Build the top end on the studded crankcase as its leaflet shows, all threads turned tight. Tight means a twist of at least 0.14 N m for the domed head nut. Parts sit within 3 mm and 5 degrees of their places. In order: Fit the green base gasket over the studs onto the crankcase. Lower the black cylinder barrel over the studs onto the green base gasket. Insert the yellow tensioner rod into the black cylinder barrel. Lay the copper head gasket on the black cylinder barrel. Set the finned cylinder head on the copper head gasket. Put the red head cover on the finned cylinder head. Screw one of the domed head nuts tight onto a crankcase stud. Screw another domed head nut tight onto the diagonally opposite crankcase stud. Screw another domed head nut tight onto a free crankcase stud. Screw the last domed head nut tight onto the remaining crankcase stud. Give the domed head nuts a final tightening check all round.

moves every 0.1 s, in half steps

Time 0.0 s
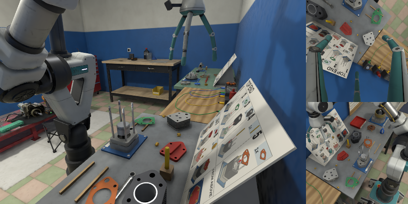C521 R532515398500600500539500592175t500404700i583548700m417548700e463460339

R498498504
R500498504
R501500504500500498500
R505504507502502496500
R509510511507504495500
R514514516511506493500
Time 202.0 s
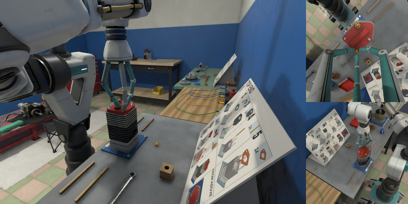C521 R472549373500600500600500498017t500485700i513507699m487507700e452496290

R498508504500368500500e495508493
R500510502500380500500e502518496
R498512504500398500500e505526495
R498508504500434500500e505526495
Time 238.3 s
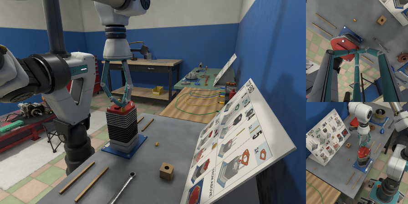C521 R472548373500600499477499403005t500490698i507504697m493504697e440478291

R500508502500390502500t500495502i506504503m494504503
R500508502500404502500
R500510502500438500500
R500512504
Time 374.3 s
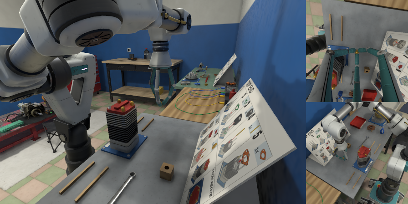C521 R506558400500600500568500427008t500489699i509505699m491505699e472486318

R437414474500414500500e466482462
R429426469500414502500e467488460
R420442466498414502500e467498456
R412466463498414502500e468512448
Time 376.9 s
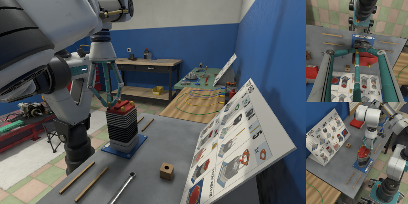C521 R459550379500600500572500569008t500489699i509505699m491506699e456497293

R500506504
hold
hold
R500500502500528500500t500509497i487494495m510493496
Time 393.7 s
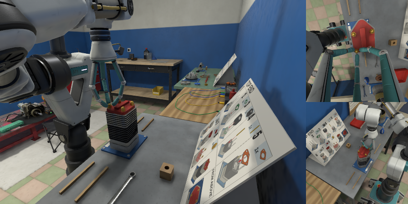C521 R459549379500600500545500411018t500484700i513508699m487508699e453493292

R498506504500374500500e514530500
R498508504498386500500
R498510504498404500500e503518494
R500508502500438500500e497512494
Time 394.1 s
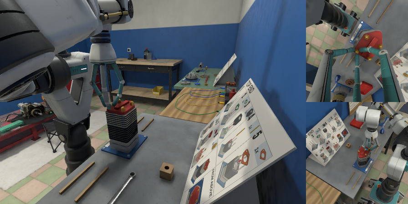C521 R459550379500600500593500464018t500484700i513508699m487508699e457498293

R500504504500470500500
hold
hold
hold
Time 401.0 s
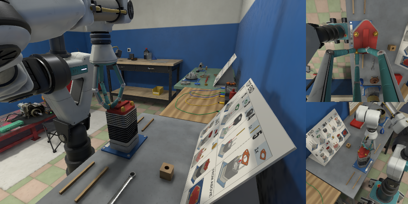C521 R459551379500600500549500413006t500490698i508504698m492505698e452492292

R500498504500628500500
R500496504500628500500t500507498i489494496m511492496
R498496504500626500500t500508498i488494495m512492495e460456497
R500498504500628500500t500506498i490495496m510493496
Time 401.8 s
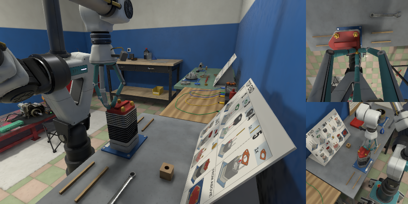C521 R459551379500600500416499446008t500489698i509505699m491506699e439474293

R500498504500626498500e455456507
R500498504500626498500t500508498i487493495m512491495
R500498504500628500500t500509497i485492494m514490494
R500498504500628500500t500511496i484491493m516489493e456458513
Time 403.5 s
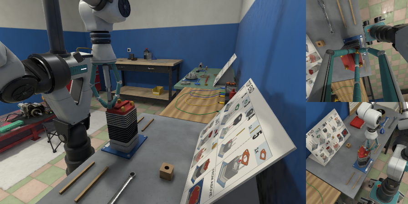C521 R459551379500600500463500593009t500489698i509506699m490506699e426458299

R500486502500390500500t500498500i501500499m499501499
R500492504500376500500t500499500
R500496504500372500500i502501500m498501500e535552476
R498498504500372500500t500499501i502501501
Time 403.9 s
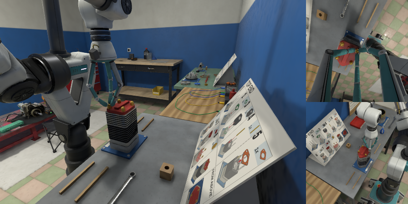C521 R459549379500600500408500539013t500487698i511506699m489507699e433466295

R498498504500372500500t500498501i502501501m498501501
R498498504500372500500e534550482
R500498502500372500500
R498498504500372500500
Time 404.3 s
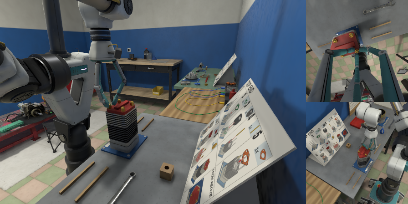C521 R459549379500600500405500469016t500485699i512507700m487508699e440475293

R500500504500372500500i501500500e533552490
R500500504500370500500
R500498502500370500500
R498498502500372500500e531554494
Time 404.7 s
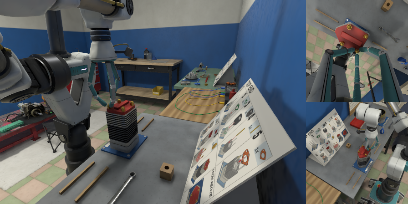C521 R459549379500600500467500406017t500485699i513507700m487508700e447484292

R500498502500372500500
R500498504500372498500e526548499
R498500504500372500500
R498502504500372500500
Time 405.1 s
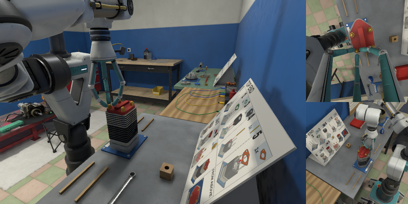C521 R459549379500600500545500411017t500485699i513507700m487508700e453493292

R500506504500374500500e516534500
R500510504500386500500e506522499
R498510502498404500500e499512494
R498506502498438500500e497508494
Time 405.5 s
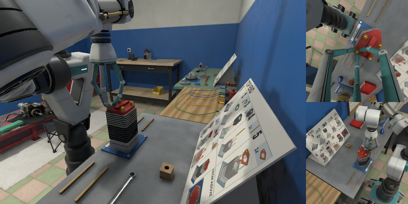C521 R459551379500600500593500464017t500485699i513507700m487508700e456498293

R500502502500470500500
hold
R498498504
hold
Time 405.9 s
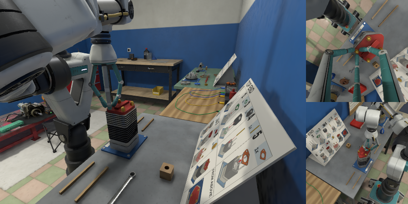C521 R459551379500600500597500476017t500485699i513507700m487508700e456498293

Rt500502500i497499500m502498500
R498500504500504500500t500505500i495498500m504497500
R498498504500512500500m504497500
R500498502500536500500t500502499i497498499m503498499
R500498502498564500500t500506497i491495496m509495496
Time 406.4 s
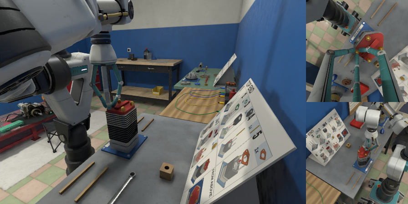C521 R459551379500600500596500471011t500488700i510506700m490506700e456497293

R500498504498596500500t500511495i485491493m515491493e471462490
R500498504500620500500t500513495i483491492m515491493
R500498504500634498500i484492493
R500498502500638498500m515491493e455450490
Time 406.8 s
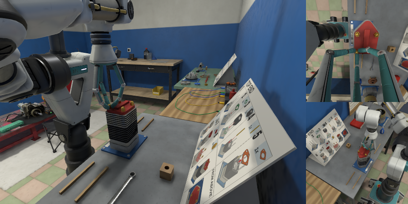C521 R459551379500600500561500421008t500489698i509505699m491505699e451489292

R500496504500640500500
R500496504500640500500i486493494
R500496504500640500500e456452497
R500496504500640500500m513490494
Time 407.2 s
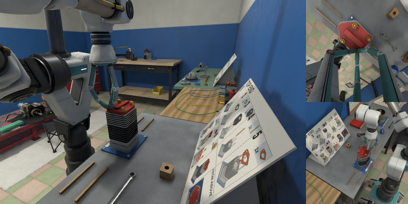C521 R459551379499600500467500405005t500491698i507504698m492505698e444480292

R498496504500640498500
R500498502500638498500e453454504
R500498504500638500500
R500498504500640500500e452448512
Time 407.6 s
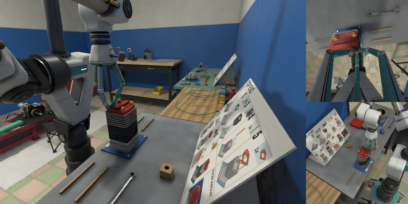C521 R459551379500600500406500465007t500490698i509505698m491506699e436470294

R500498504500640500500
R500496502498640500500
R500498504500638500500i484491494m515488493e451452520
R500498502500636500500
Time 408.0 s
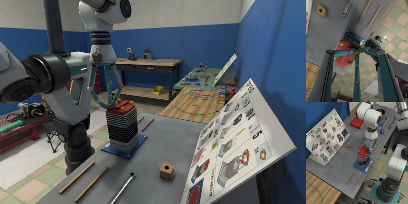C521 R459551379500600500409500540008t500490698i509505699m491506699e429460298

R500496502500624498500e464472512
R500496502500606500500
R500498502500568500500
Ri483492493m514487493
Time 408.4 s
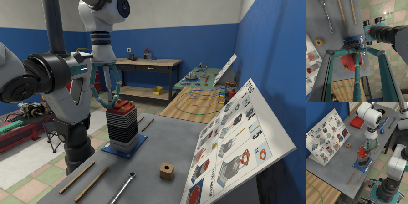C521 R459551379500600500464500593008t500490698i509505699m492506699e424455301

hold
hold
hold
R500492504500472500500t500505499i491496497m507493497
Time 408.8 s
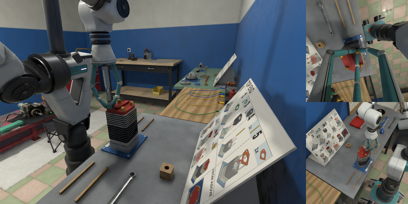C521 R459551379500600500466500594008t500490698i509505699m491506699e423455301

R500488504500442500500t500499500i500500501m501500500
R500486502500408500500i501500500m499501500
R500486502498386500500t500499500i501500500
R500490502498372500500t500499500
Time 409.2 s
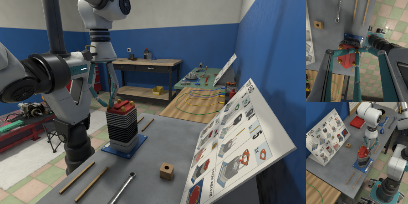C521 R459549379500600500419500559010t500488698i510506699m490506699e428461297

R500494504500368500500i502501500m498501500e539554475
R500498504500368500500t500499500m498501500
R498500504500368500500t500498501i502501500m498501500
R498504504500368500500i501501500e536554482
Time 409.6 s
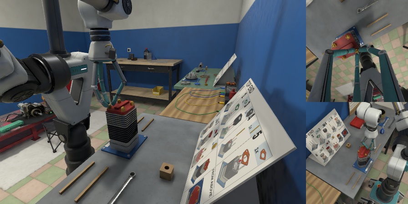C521 R459549379500600500402500479014t500487699i512507700m488507699e436470294

R500506504500370500500t500498501i501501500
R500510502500380500500m499500500
R498510502500400500500e526546489
R498508502498436500500
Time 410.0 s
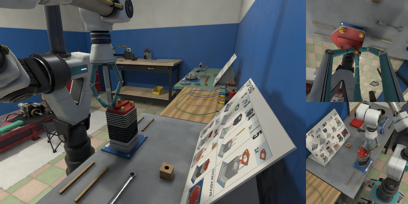C521 R459551379500600500435500424016t500485699i513507700m487507699e443479292

R498502504498470500500
hold
hold
hold
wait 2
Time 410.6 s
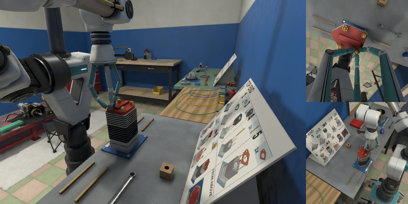C521 R459551379500600500445500416017t500485699i513507700m487508699e444480292

R498500504t500505500i496497500m503498500
R498500504500498500500
Ri496498500m503498500
R500500502500502500500t500503499i496498498m502499499
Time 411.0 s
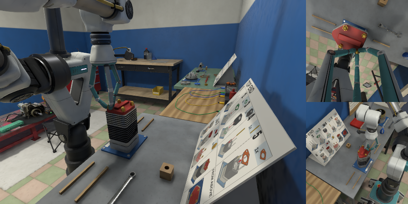C521 R459551379500600500446500416008t500490700i509505700m490506699e444480292

R498500502500524500500t500508497i489494496m510494497
R498498502500550500500t500513495i483491493m516491494
R494498501500586500500t500514495i483490493m517490493e466472496
R492498501500616500500i482491492
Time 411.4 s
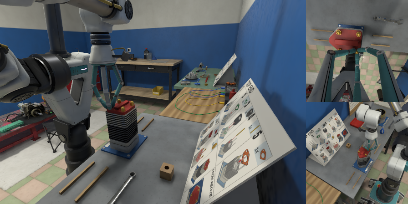C521 R459552379500600500419500441005t500491699i509502699m493506699e442478292

R492498501500634500500t500515494i480493491m515488492
R492498501498640500500i478495492m513487493e451448506
R492498501498640500500t500514495i479498493m509488495e450446512
R490498503498636500500i481495493m512489494e452446516
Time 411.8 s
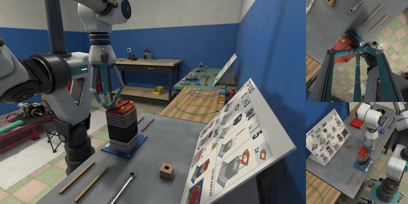C521 R458552378500600499403500524004t500491699i507497698m495507698e434468294

R489498505500614500500t500515494i481496492m514488493e460460513
R493498509502586500500t500512495i486499494m511490494e471472510
R497498512502550500500t500510497i493501498m503493498
Rt500508498i495503499m498496500
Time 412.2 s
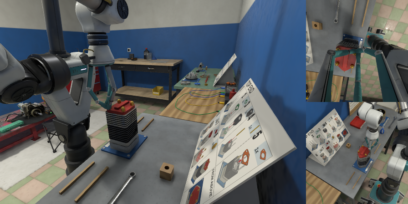C521 R457552378500600500426500567000t500492698i502496696m503504695e428461297

Rt500506499i497504500m496497501
R501498510500500500500t500505499i499505501m495497501
Rt500504499i501505501m495498501
R501498510i502504502m496499502
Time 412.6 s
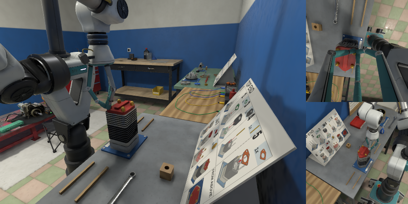C521 R457552378500600499427500568000t500491699i502500697m498504697e429461298

R499494506t500501500i504504502m495500502
R498490504502496500500t500497500i507505502m492502502
R500482502502486500500t500495500i508506501m490503502
R502478502500474500500t500495500i507504501m491502502
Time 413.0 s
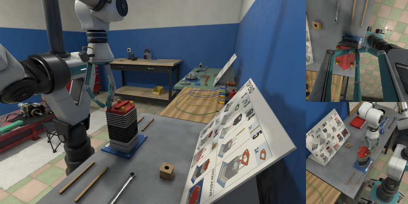C521 R457550378500600500424500565012t500486700i510506699m490507699e428461297

R504484500500458498500m493501501
R504492500500442500500t500499500i502501500m498501500
R506498501500420500500e521536480
R506498501500404500500
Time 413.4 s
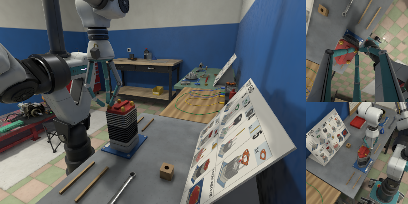C521 R458548378500600500407500537017t500485700i513507699m487508700e430465295

R506498503500394500500
R503498504500394500500e532542486
R503500506498402500500
R501500508498416500500
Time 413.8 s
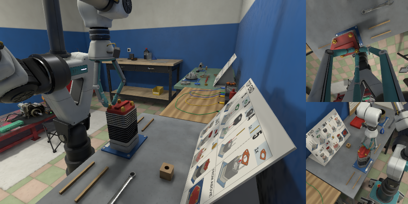C521 R459548378500600500406500466017t500485700i513507699m487508700e437472293

R499506508500446500500
R499512506
R500516504
R498512504
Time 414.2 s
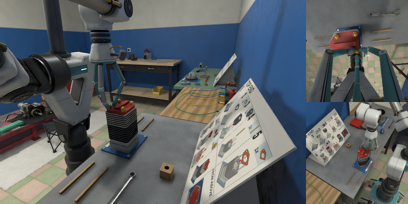C521 R459551379500600500413500451017t500485700i513507699m487508700e440475293

hold
R500502502
hold
hold
hold
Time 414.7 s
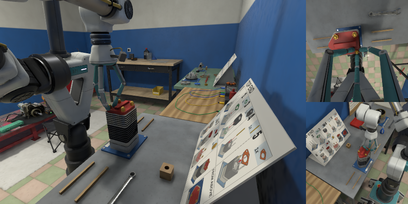C521 R459552379500600500413500451017t500485700i513507699m487508700e441476292

R498498504500488500500t500503500i498499500m502498500
R498498504500476500500t500506500i496498500m504497500
R500498504500478500500
R500498502498492500500t500501500i499500500m501499500
